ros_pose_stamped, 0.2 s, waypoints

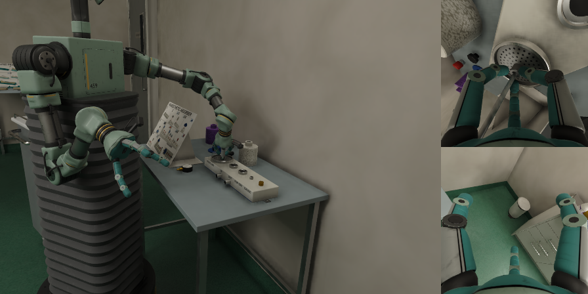R 496 -275 238, 88 -12 -46, -11 -99 5, 142, tips 0 -82 147, 71 41 147, -71 41 147. L 466 402 80, -21 46 -86, 29 -81 -50, 23, tips 0 17 144, 17 -10 146, -18 -11 147. Base. Camera 957 -920 547, -34 89 -29, 93 37 5
right_pose: {position: {x: 0.4964, y: -0.2755, z: 0.2384}, orientation: {x: 0.854, y: -0.032, z: 0.517, w: 0.050}}
right_gripper: {position: 0.1421}
right_thumb: {thumb_x: 0.0000, thumb_y: -0.0818, thumb_z: 0.1467}
right_index: {index_x: 0.0707, index_y: 0.0408, index_z: 0.1467}
right_middle: {middle_x: -0.0707, middle_y: 0.0408, middle_z: 0.1467}
left_pose: {position: {x: 0.4657, y: 0.4023, z: 0.0797}, orientation: {x: -0.950, y: -0.171, z: 0.065, w: 0.252}}
left_gripper: {position: 0.0226}
left_thumb: {thumb_x: 0.0000, thumb_y: 0.0170, thumb_z: 0.1443}
left_index: {index_x: 0.0167, index_y: -0.0102, index_z: 0.1459}
left_middle: {middle_x: -0.0184, middle_y: -0.0109, middle_z: 0.1466}
base: {forward: 0.0000, left: 0.0000, turn_left: 0.000}

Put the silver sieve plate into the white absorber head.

right_pose: {position: {x: 0.4971, y: -0.2762, z: 0.2383}, orientation: {x: 0.853, y: -0.032, z: 0.518, w: 0.049}}
left_pose: {position: {x: 0.4663, y: 0.3996, z: 0.0970}, orientation: {x: -0.951, y: -0.166, z: 0.064, w: 0.253}}
left_gripper: {position: 0.0221}
left_thumb: {thumb_x: 0.0000, thumb_y: 0.0158, thumb_z: 0.1438}
left_index: {index_x: 0.0167, index_y: -0.0104, index_z: 0.1459}
left_middle: {middle_x: -0.0184, middle_y: -0.0111, middle_z: 0.1465}
base: {forward: 0.0000, left: 0.0001, turn_left: 0.000}
